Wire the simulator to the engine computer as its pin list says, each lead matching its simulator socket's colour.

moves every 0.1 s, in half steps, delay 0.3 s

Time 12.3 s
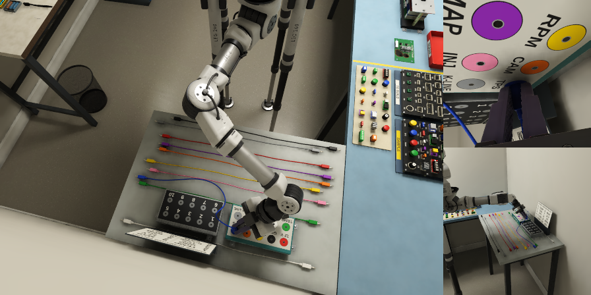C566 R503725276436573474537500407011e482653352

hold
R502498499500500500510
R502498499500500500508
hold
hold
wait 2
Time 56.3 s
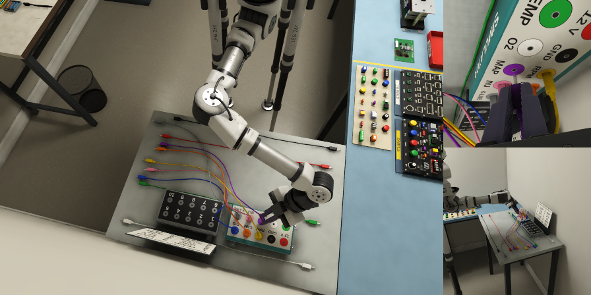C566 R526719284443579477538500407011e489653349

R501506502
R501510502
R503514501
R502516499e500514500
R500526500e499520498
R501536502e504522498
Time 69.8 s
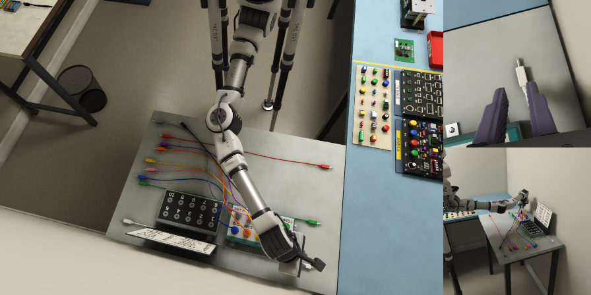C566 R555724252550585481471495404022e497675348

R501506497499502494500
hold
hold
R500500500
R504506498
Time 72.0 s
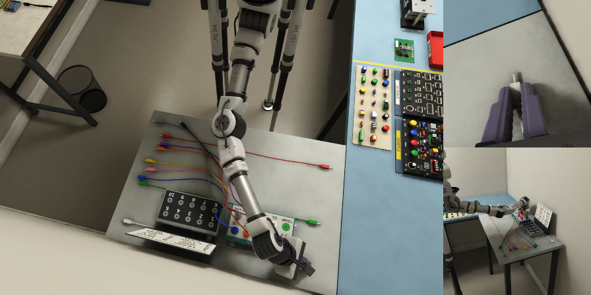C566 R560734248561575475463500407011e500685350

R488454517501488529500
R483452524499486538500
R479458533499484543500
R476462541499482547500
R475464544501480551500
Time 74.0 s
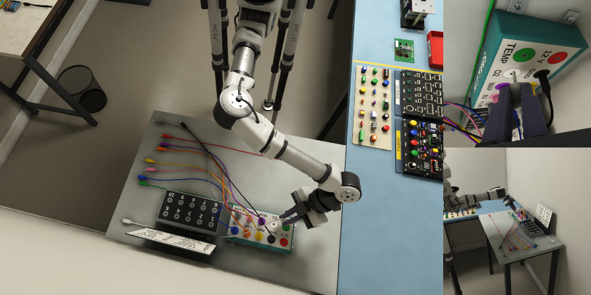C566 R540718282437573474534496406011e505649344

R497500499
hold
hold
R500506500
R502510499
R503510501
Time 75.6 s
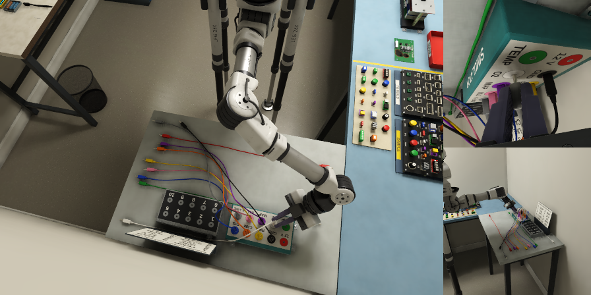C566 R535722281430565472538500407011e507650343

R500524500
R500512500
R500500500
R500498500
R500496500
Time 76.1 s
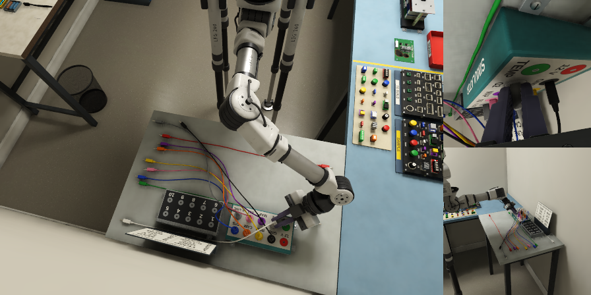C566 R535725281429564471537499407011e508652343

hold
hold
R500496500500500500510
R500496500500500500508
hold
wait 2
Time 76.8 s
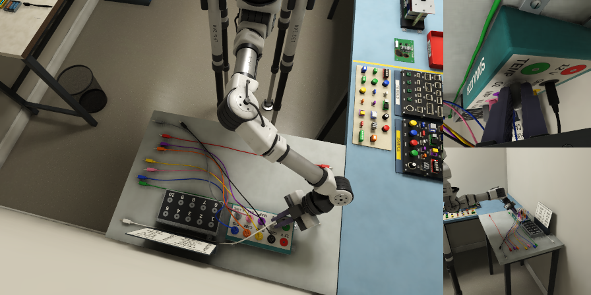C566 R535725281430566472538500407011e507651343

hold
R504498503
R509492504
R518482509499500498500
R528472515501502493500
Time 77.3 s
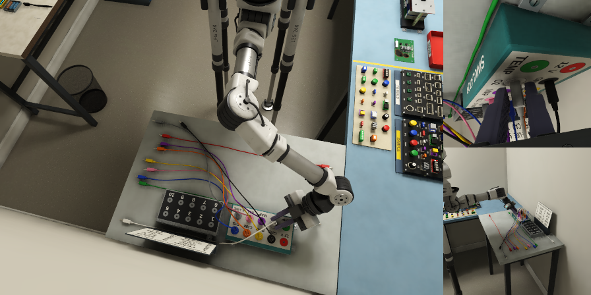C566 R535724281430566472538500407019e507651343

R538472526502504481500e495476503
R543480537503508470500e481470507
R547490548503510458500e465474511
R549498553504512451500e443496515
R550500555504514446500e435512517
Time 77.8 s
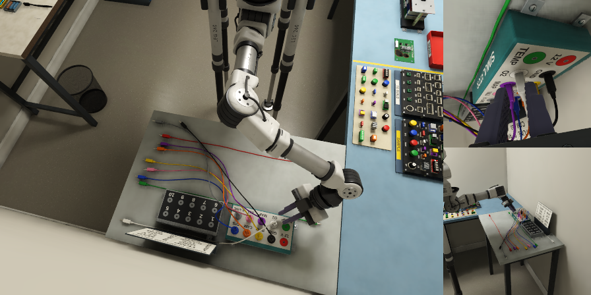C566 R542718286436572473536497407019e507647344

R550498555506514445500
R550498555506514445500
R552498554505514444500
R549504553505514444500
R546506551506514445500
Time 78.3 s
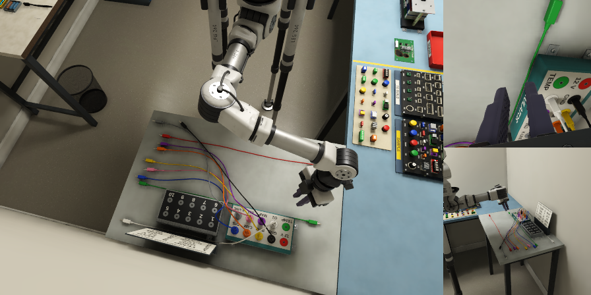C566 R555717300472594482521487403019e494646348

R545508549506514445500
R542508548506514445500
R542508548506514445500
R542506548505512444500
R541510546504512446500
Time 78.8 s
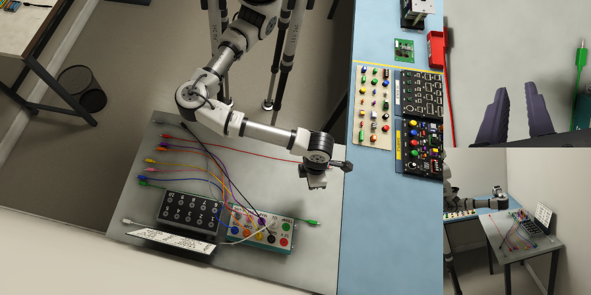C566 R568718313519597486501486401019e476658356

R539518545505512448500e465608569
R536528545505512453500e475612575
R534538541504512455500
R529538535503508465500
R519528524502506477500
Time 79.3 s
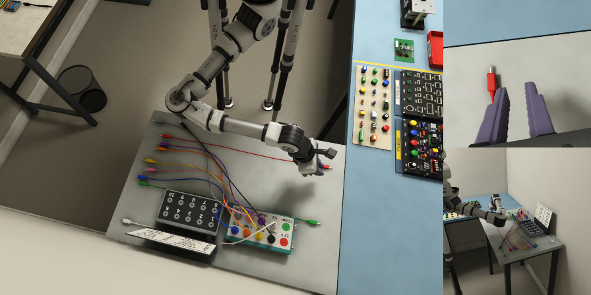C566 R578721325561578485484494401019e463682371

R509516513500502487500
R503508505
R501502502502500499500
hold
hold
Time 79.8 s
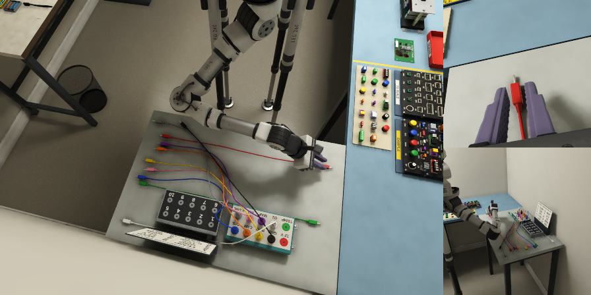C566 R584727332577561482478500403019e461702386

R509508500
R516516501
R516524501
R512526501
R509524500
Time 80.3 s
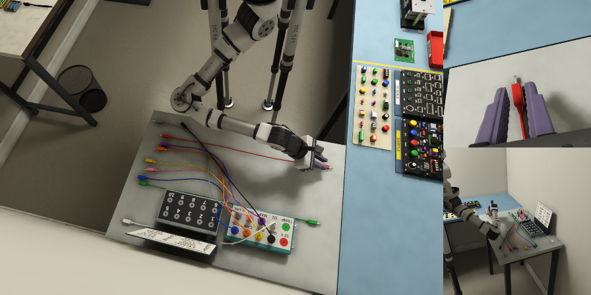C566 R585729332577562483478500403019e463703386

R504518500
R502510499
R500506500500498500481
hold
R500506500501500502500
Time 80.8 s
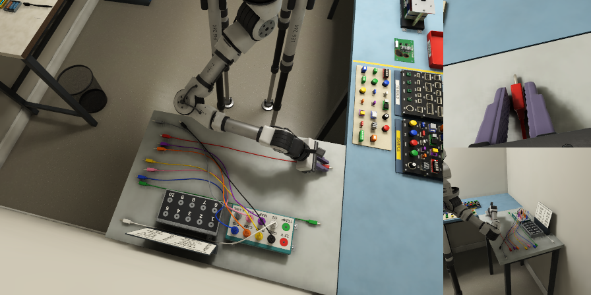C566 R587734332577561482478500403019e464705386

hold
hold
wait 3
R499498498501498506500
R495488494501496511500
R489472483500494518500
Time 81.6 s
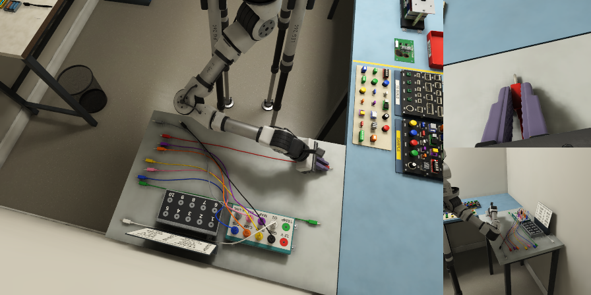C566 R587734331577561482478500403011e464706386

R482460473497492526500
R471456456495490534500
R464458442496488540500
R458460429497486547500
R453464421497486551500
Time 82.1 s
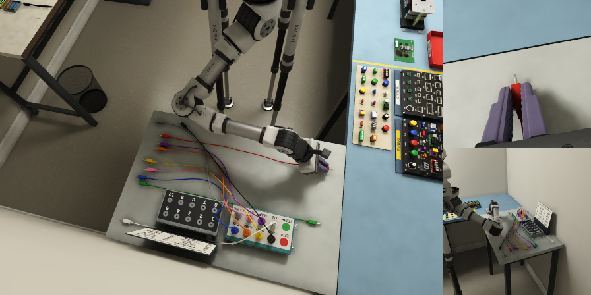C566 R585729329569571485482497402011e465697377

R449464416495484552500
R449466416495484552500
R450472418495484552500
R450484418493484553500
R451496420493484553500
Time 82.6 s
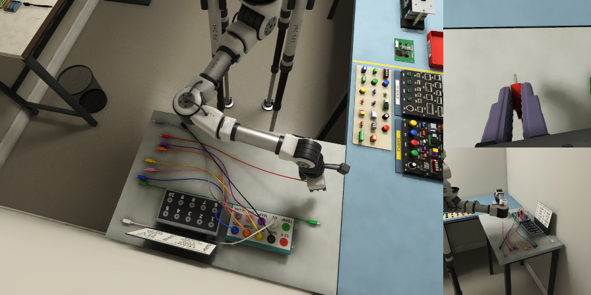C566 R572718308532594489501489401011e477664356

R449506421496486554500
R450512422496486554500
R450512422493484553500
R451510424492484551500
R450512431493486548500
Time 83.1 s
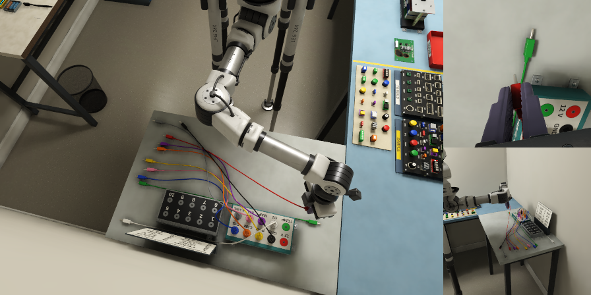C566 R560715289491599487518489402011e493651347

R451512447497488542500
R454512463497488533500
R464512478496492522500
R477508489498496514500
R489506496
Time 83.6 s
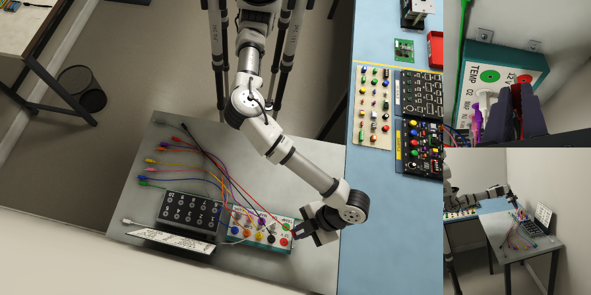C566 R547718270450584480535498406011e514649342

hold
hold
R498500501
hold
R499504498
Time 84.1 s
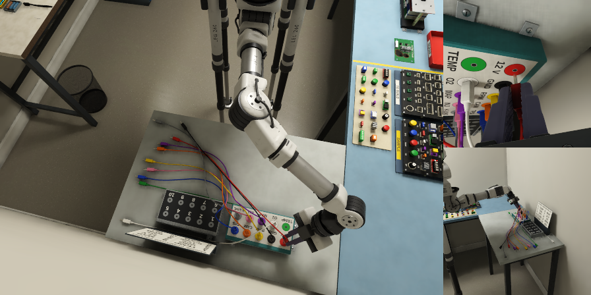C566 R542719268443579477538500407011e515649342

R501510497
R502514499
R500518500
R500526500
R500536500
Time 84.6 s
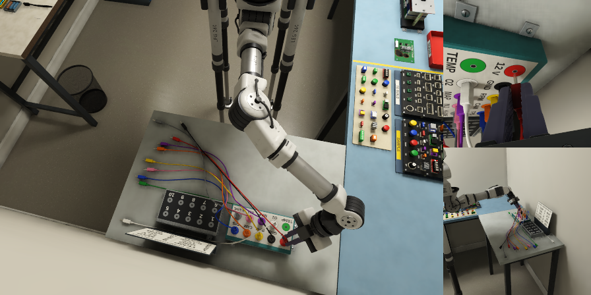C566 R542720267444579477537500407011e515650342

R500534500
R500528500
R500512500
R500500500
R498496501
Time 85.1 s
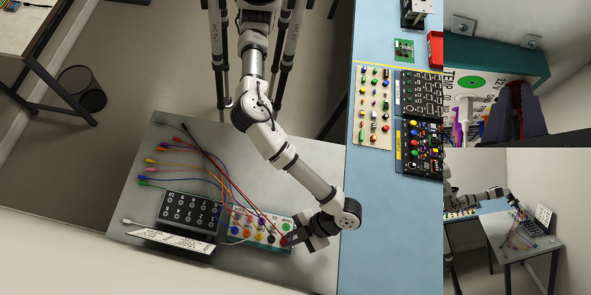C566 R542725267443579477537500407011e516653342

hold
hold
R501496502498500501510
R501496502498500501508
hold
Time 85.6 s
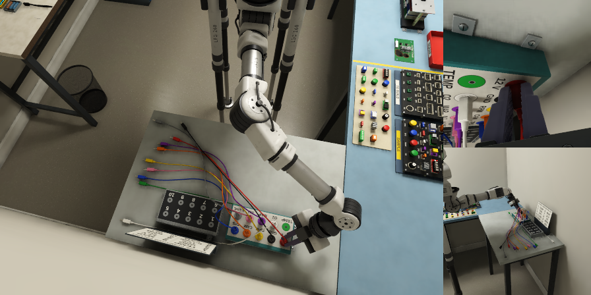C566 R542725267444580477538500407011e515652342

hold
R503496501
R505490502e498500501
R514478506501500497500e498494501
R521470510502502495500e502490499
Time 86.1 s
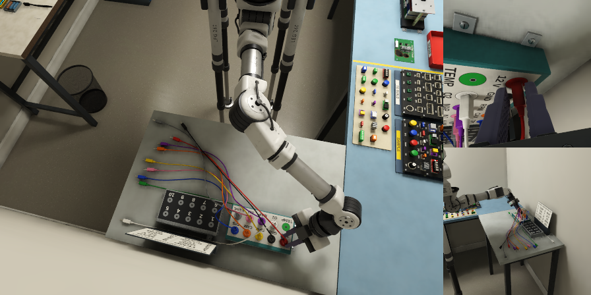C566 R542724267444579477538499407019e515652342

R527468513502506486500
R529478517503510471500
R527488518504514460500
R527494518504518451500
R528500520503520449500
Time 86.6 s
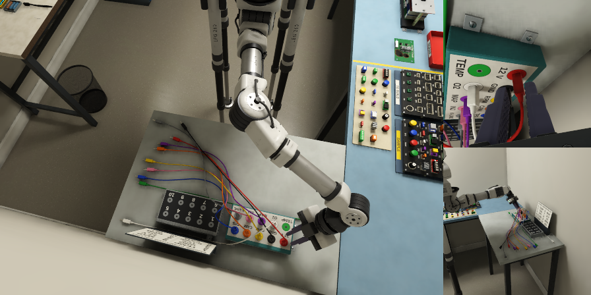C566 R547718269447582478536498407019e514650342

R528502520505520448500
R527506518505520448500
R524512517504520446500
R524518517504520446500
R522522518504520446500
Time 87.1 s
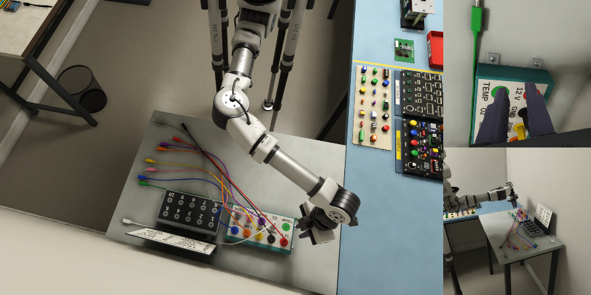C566 R554716274483598487518490402019e500652345

R522526518505518448500
R522526518505518448500
R522528518505520448500
R522530516504520451500
R518528513503514458500
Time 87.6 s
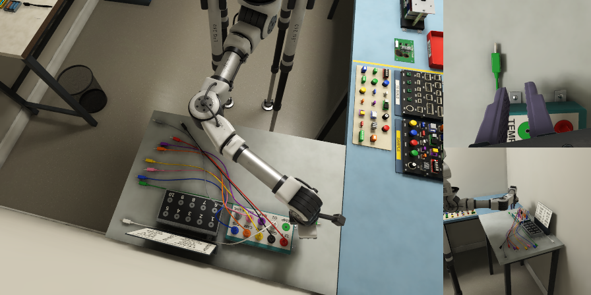C566 R560720279529595489495490401019e484666352

R513522509501510470500
R507514505501506484500
hold
hold
R500500500500500500500
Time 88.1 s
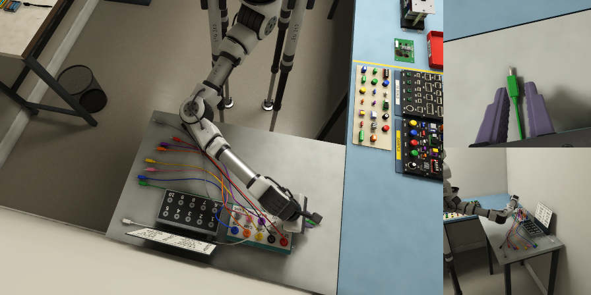C566 R565727282563576485477499403019e474687363

hold
R505504502
R513512503
R517520503
R516524501
R512524501
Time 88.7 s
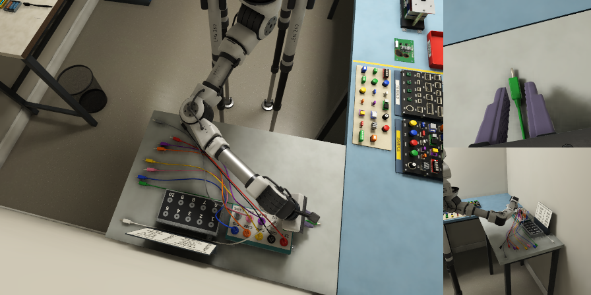C566 R566728283564575485477500403019e475687363

R507522501
R503514501
R502506499
hold
hold
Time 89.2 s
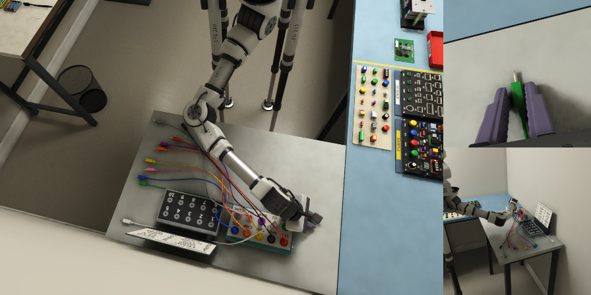C566 R569734283564575485477500403019e477690363

R500506500500498500481
hold
hold
hold
hold
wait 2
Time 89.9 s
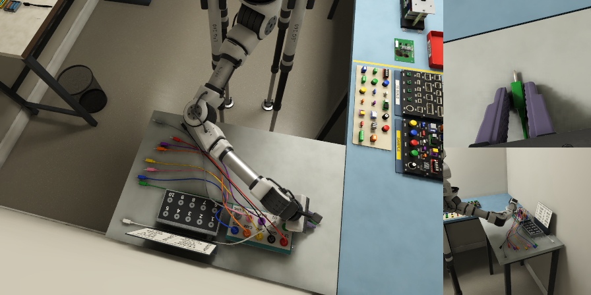C566 R569734283564575485477499403019e477690363

hold
R500496500501500506500
R497486499501498511500
R495468498498494519500
R490454498498492528500
R486452498497488538500
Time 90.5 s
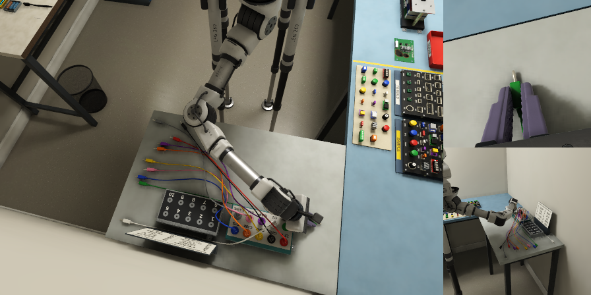C566 R569733283562577485478499403011e477689362

R480458496496486545500
R479462497496486549500
R477462498497484551500
R476464497497484551500
R476466497497484551500
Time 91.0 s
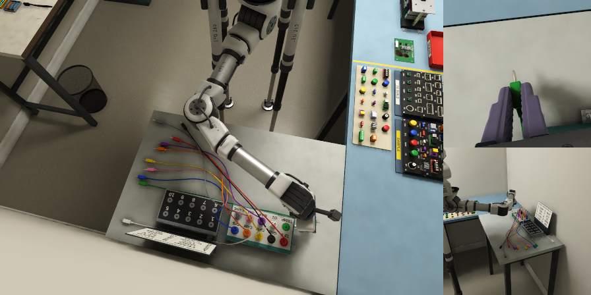C566 R566723282537592488489491401011e480672355

R477476498495484552500
R477484498495484552500
R477496498495486552500
R477504498497486551500e558478486
R479510499497484551500e560492485
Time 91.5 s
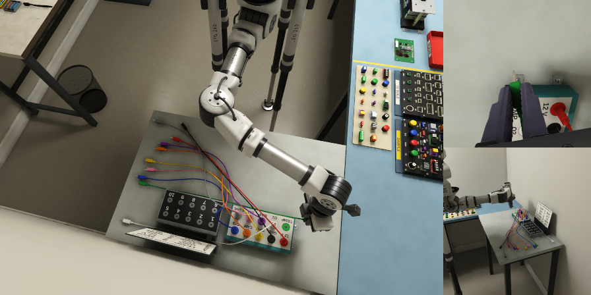C566 R559715282493599486509487401011e493653347

R479508497495484552500
R478506496496484549500
R475508495497486547500
R469508491496488540500
R465508489496490531500
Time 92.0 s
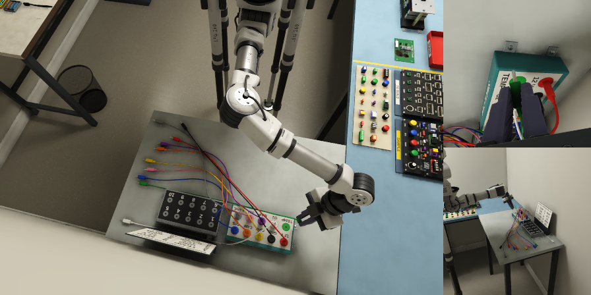C566 R553717282451585479528492404011e508647343

R470506488499494521500
R480506492499496512500
R491504496
hold
hold
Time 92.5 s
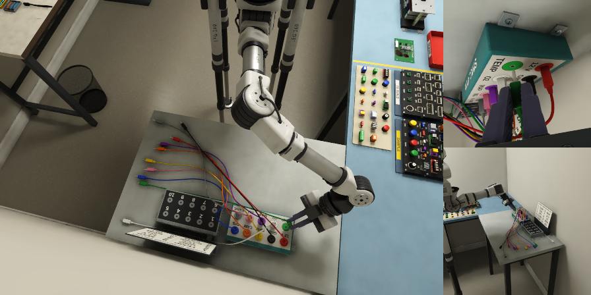C566 R546719279431567472537500407011e517647342

R501504502
R501510502
R501514502501500502500
R501518502
R500526500
R501538502
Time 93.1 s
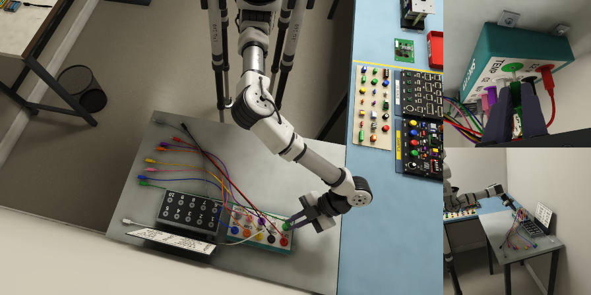C566 R545720279431566471538500408011e517647342

R501536502
R503530501
R503512501
R501500502
R501496502
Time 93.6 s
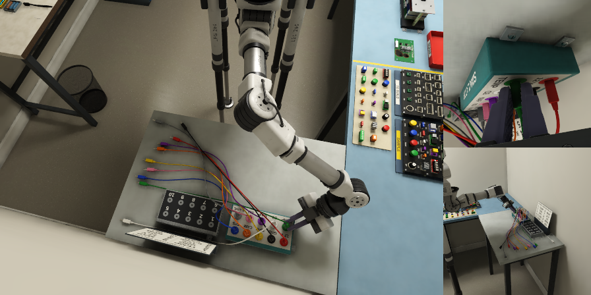C566 R545724279429564471538499407011e519651342

hold
hold
R503496501500500500510
R504496503500500500508
hold
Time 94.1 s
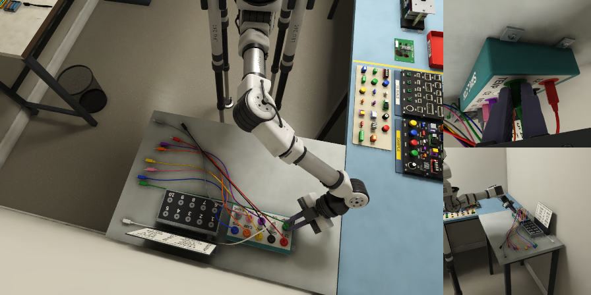C566 R545724279430566471538500408011e518650342

hold
hold
R500498500
R502496499
R508490503
R512478510501502497500
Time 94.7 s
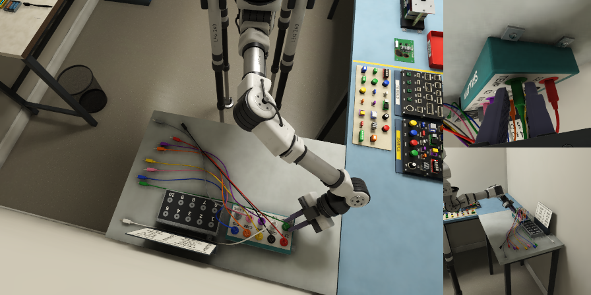C566 R545724279430566471538500408019e518650342

R513466518502504495500
R501450529504512485500
R480438544506522472500e439438517
R455430557509532460500e405428530
R441424566510538453500e379440543
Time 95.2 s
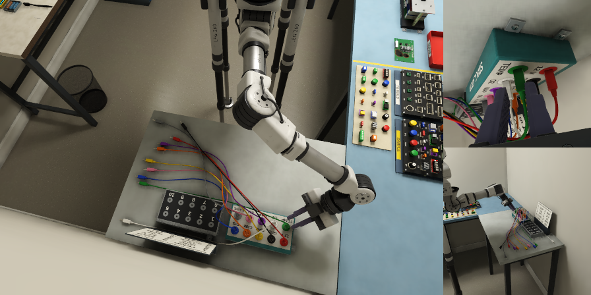C566 R547716283433570475535499406019e516645343

R435426566507544452500
R435432562503552456500
R438440556496562462500
R440450550493570468500
R440456546491576473500
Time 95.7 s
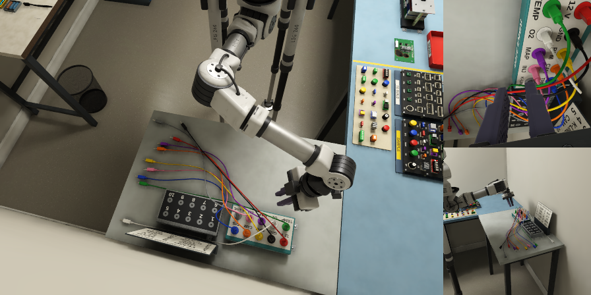C566 R535699297457590495504497400019e492632351

R442456545487578475500e415500567
R441456543487578478500e417502575
R440460541487578478500
R439468535484578481500
R438476529480578488500
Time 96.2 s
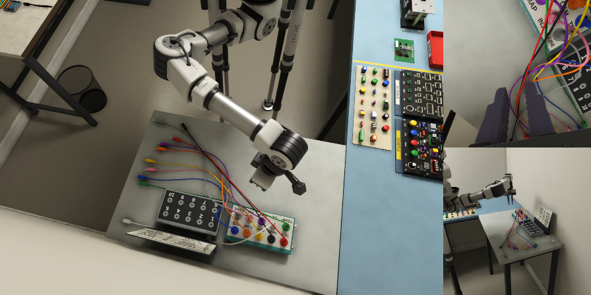C566 R520686310485599505441495419019e467628368

R437486525479576495500
R436492523479576497500e462494575
R435494522478578500500e464508570
R434496520476580501500e465520565
R432496521477578503500e473510563
